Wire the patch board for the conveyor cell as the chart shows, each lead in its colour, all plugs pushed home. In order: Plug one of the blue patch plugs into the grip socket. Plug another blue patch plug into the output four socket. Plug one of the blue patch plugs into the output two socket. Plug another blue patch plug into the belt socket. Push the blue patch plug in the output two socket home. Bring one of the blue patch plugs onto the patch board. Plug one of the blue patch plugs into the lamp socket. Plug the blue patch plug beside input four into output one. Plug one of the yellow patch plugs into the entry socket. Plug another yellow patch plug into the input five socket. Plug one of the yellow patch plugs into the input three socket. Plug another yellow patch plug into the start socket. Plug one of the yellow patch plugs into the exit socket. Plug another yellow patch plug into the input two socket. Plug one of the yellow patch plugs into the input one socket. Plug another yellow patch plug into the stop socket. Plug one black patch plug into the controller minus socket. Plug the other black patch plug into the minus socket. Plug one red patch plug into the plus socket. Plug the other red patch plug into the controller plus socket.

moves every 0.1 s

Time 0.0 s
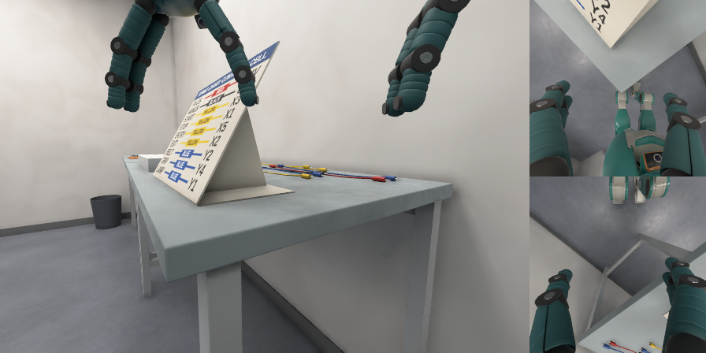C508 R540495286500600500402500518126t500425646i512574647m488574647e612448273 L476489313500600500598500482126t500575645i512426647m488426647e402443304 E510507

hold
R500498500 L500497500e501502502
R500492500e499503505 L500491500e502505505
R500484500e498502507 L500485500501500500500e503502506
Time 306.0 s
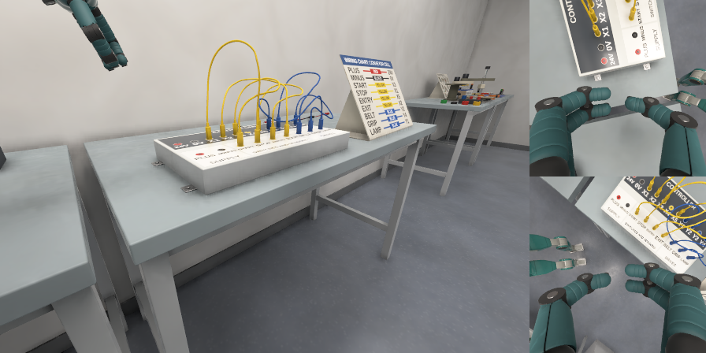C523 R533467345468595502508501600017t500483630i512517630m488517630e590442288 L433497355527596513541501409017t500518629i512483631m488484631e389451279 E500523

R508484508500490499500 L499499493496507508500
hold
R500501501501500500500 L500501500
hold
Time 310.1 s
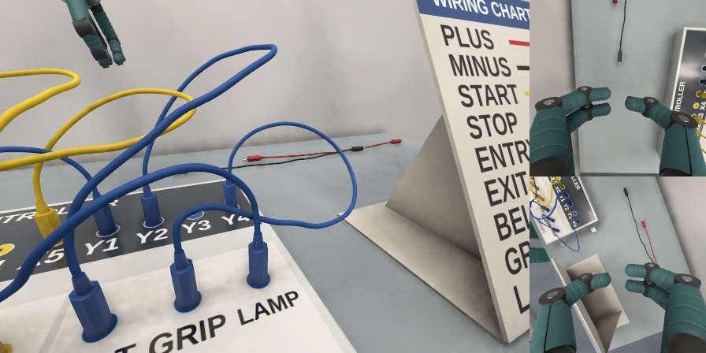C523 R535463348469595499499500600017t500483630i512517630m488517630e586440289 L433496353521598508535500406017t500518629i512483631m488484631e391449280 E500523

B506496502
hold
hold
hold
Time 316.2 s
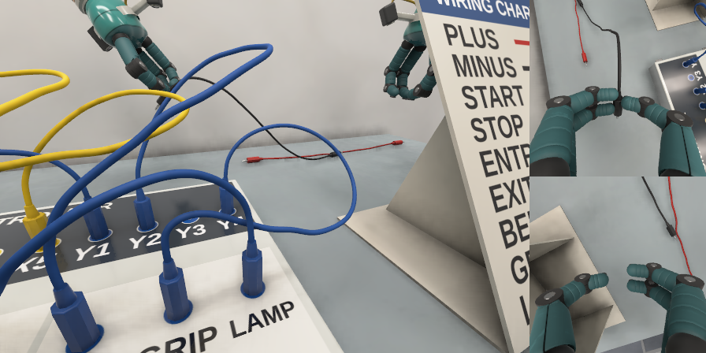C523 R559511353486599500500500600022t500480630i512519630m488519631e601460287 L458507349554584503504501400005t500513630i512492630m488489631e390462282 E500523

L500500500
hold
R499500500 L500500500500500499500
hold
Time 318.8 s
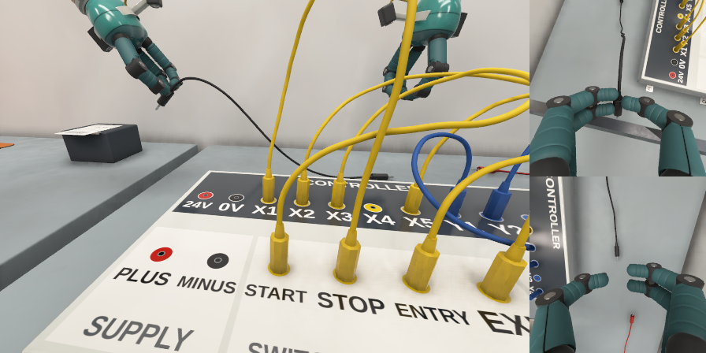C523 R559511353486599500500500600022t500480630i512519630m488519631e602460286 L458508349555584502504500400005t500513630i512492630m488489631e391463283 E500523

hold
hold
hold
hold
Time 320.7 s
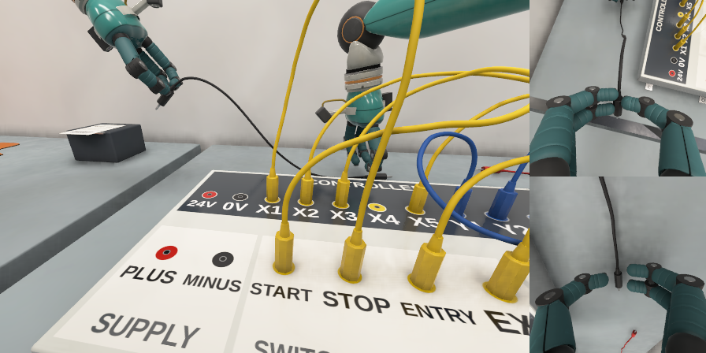C523 R547544352521598500500500600022t500480630i512519630m488519631e583473296 L458507349555584502504500400005t500513630i512492630m488489631e390462282 E500523

hold
hold
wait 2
R500500500
R501500500
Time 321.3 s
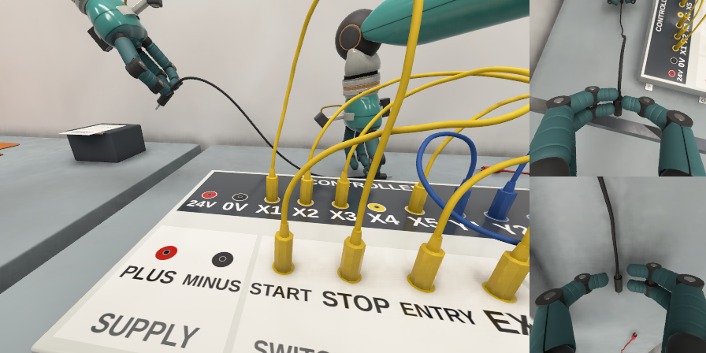C523 R547545352521598500500500600022t500480630i512519630m488519631e582473296 L458507349555584502504500400005t500513630i512492630m488489631e390462282 E500523

hold
R501500500
hold
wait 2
R506504500
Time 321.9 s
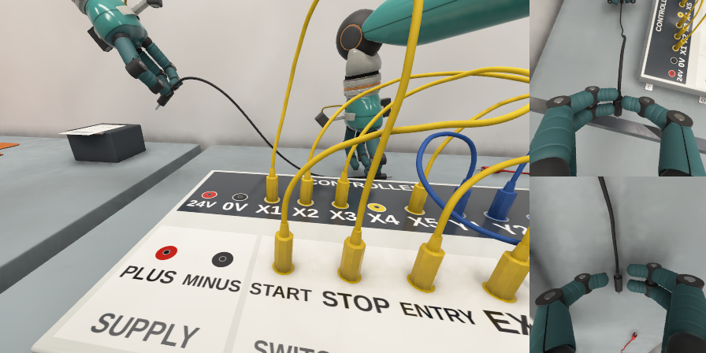C523 R548545352521598500500500600022t500480630i512519630m488519631e583473296 L458507349555584502504500400005t500513630i512492630m488489631e390462282 E500523

R512508499
R513510499
R510509500
R506506500
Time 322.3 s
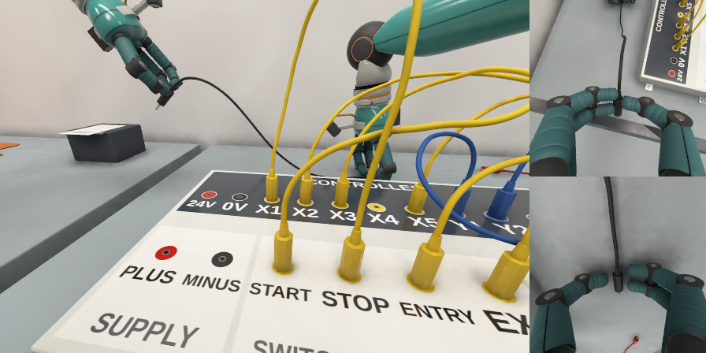C523 R553549352521598500500500600022t500480630i512519630m488519631e585475295 L458507349555584502504500400005t500513630i512492630m488489631e390462282 E500523

hold
Ri500501501
hold
Rt500505500i500497501m500496500
R498500500i500496501m500495500
R497499500t500505500m500495500
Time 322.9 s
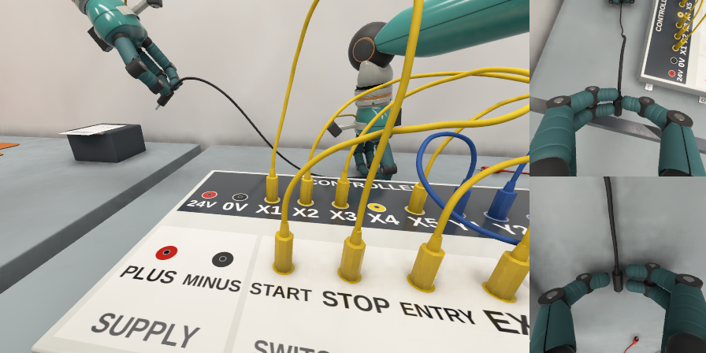C523 R553549352521598500500500600017t500483630i512517630m488517631e586475295 L458507349555584502504500400005t500513630i512492630m488489631e390462282 E500523

R497499499t500503500i500496501m500495500
Rt500503500i500496501m500495500
Rt500503500i500495500m500495500
Rt500503500i500495500m500495500
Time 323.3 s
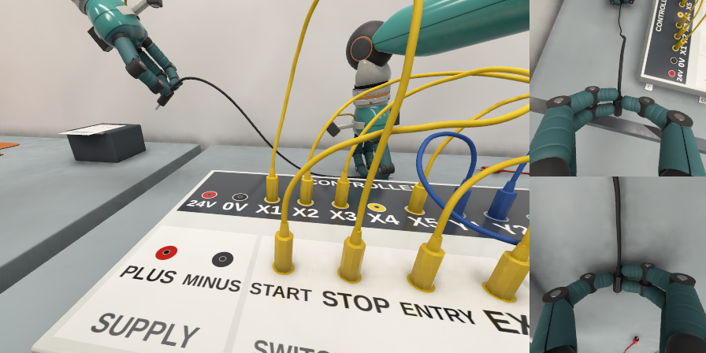C523 R552549351521598500500500600009t500486630i512512631m488512631e585475295 L458507349555584502504500400005t500513630i512492630m488489631e390462282 E500523

Rt500498500i500495500m500500499
Rt500503498i500498499m500497498
R500500500t500511492i500491494m500490494
Rt500519487i500487491m500485491
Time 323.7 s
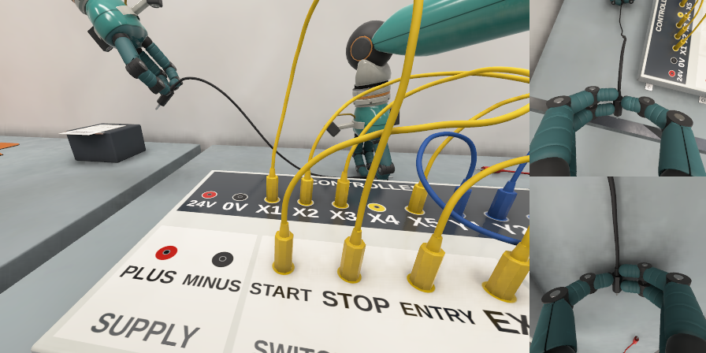C523 R552549351521598500500500600007t500486629i512509630m488511631e585475295 L458507349555584502504500400005t500513630i512492630m488489631e390462282 E500523

Rt500519486i500486490m500483490
R500499500t500519487i500487492
R499493500i500487492 L499500503500498499500
R498485500t500519486 L498500506500495499500
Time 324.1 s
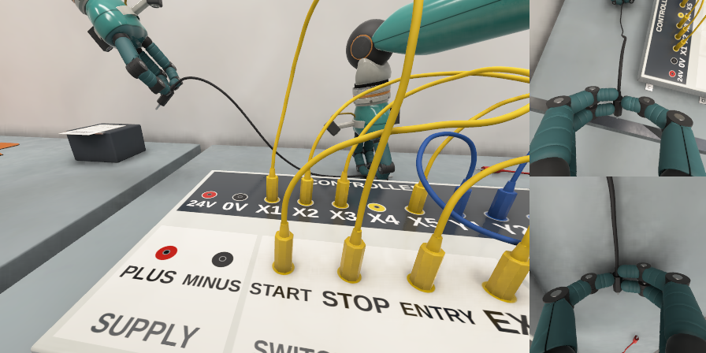C523 R552547351521598500500500600005t500487630i512508629m488511631e585474295 L458507349555583503505500400005t500513630i512492630m488489631e390463282 E500523

R497477501i500486492 L498501508500494499500
R495471500 L498501508500495499500
R491466500500503502500e498481501 L498501508500494498500
R488464500501507505500e498480501 L498500509501493498500
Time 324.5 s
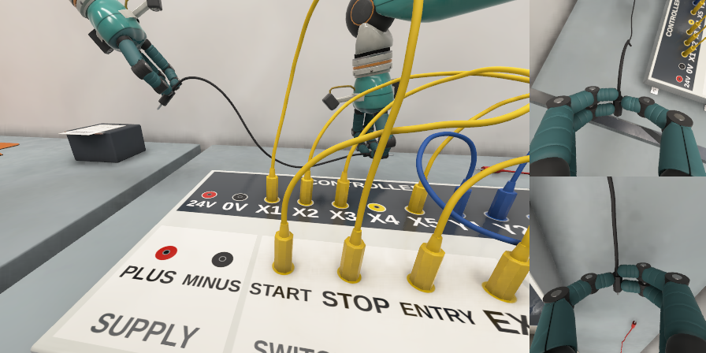C523 R549535351519598500502500600005t500487630i512508630m488511631e585468295 L457508353556582508514500401005t500513630i512492630m488489631e389463282 E500523

R485468501501512508500 L498501509501493498500
R484473502501517512500 L498501510500493498500
R484478503503520514500 L497501511500492498500
R484478503505521515500 L497500512501492498500
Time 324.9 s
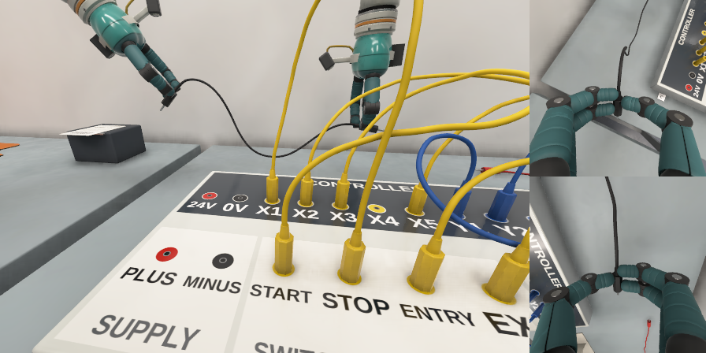C523 R542523352503600500526499597005t500487630i512508630m488511631e587464294 L456508358557581515525500403005t500513630i512492630m488489631e389464281 E500523

R483478502505521516500 L497500511501492499500
R482478502506521516500 L498500511501492499500
R481477502509520515500 L498501511501492498500
R480476501510519515500 L498501511501491498500
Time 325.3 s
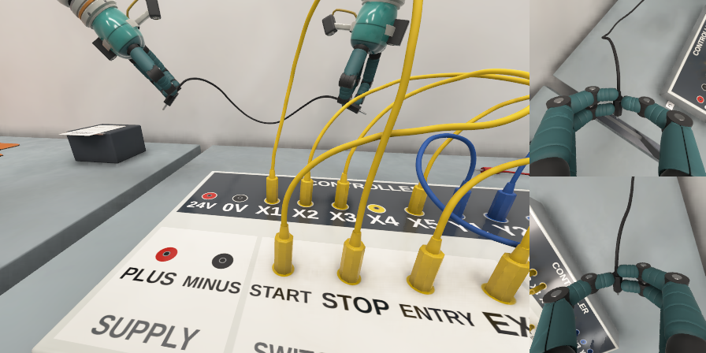C523 R533513353481597513555499583005t500487630i512508630m488511631e594463291 L455508363557579523537500407005t500513630i512492630m488489631e389464281 E500523

R479475501512518515500e518493489 L497501511501491498500
R478474502514517515500 L497501511501492498500
R476472502515515515500 L497501511501492498500
R475472502516513515500 L498501511501492498500
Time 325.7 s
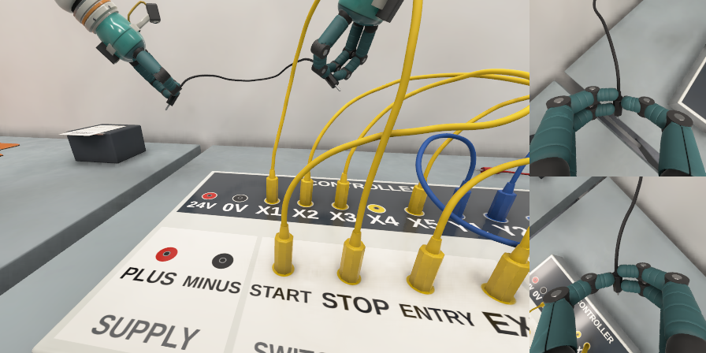C523 R523501355467586539575499566005t500487630i512508630m488511631e601460287 L454509368556577531549500413005t500513630i512492630m488489631e389465281 E500523

R474471502518510515500 L498501511501492499500
R473469503519506516500 L498501511501492499500
R471468503520503516500 L498500510501493498500
R471468503521500515500 L498501509501494498500
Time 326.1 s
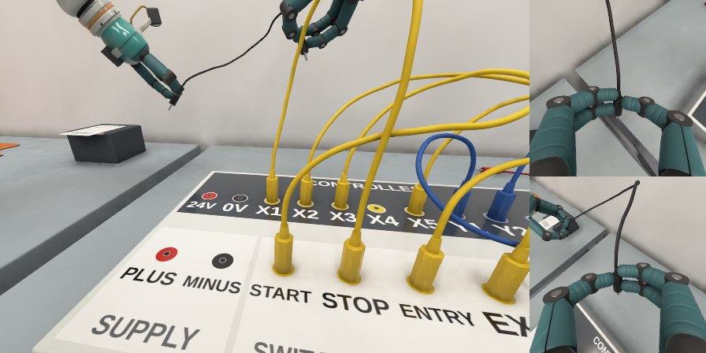C523 R511486357454561565582500558005t500487630i512508630m488511631e603462286 L452509373554575539559500419005t500513630i512492630m488489631e390465282 E500523

R471469503521497515500e499513502 L498501508501494499500
R473469504520495515500 L498501507501494499500
R477474504517494513500 L499500507501494499500e501496501
R482480503513495511500 L499500507501495499500e502496502
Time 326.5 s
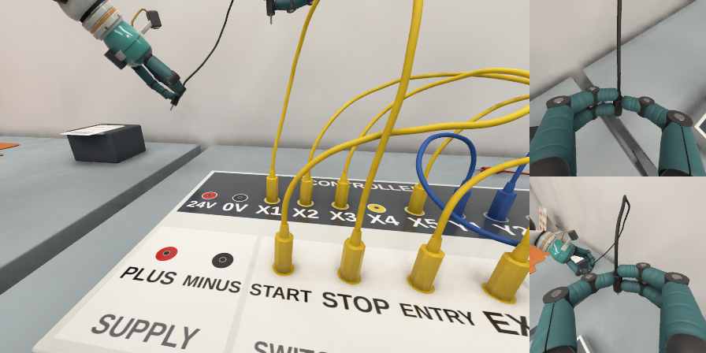C523 R498472358440529574578500563005t500487630i512508630m488511631e601468287 L452509377551574545566500425005t500513630i512492630m488489631e390465282 E500523

R491489502507498506500
R497497501503499502500 L499500501500499500500
hold
L500500500
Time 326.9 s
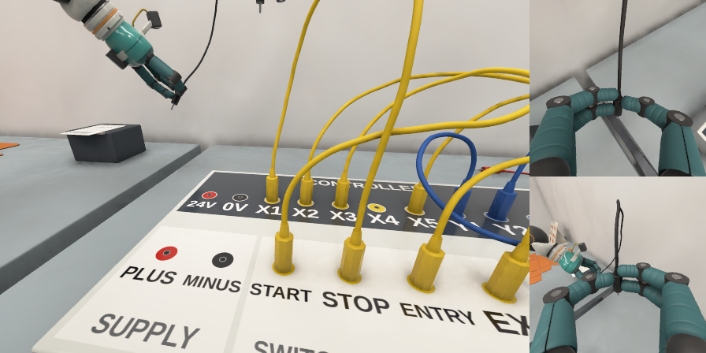C523 R495469359436521574576500565005t500487630i512508630m488511631e600472288 L451509378550573546568500426005t500513630i512492630m488489631e390464282 E500523

hold
R500500500
L501500500
hold
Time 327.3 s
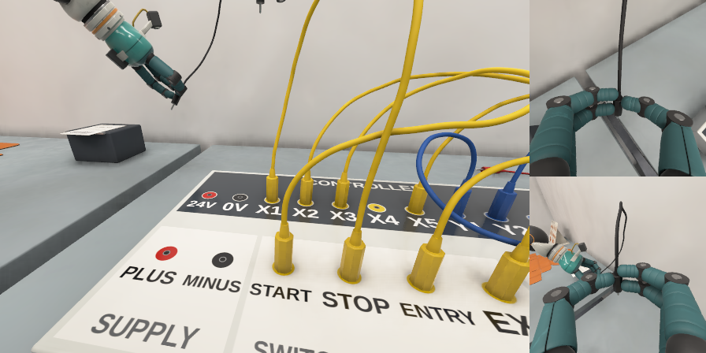C523 R495469359436521574576500565005t500487630i512508630m488511631e600472288 L451509378550573546568500426005t500513630i512492630m488489631e390464282 E500523

hold
hold
B499501499
B498503497
B495506493
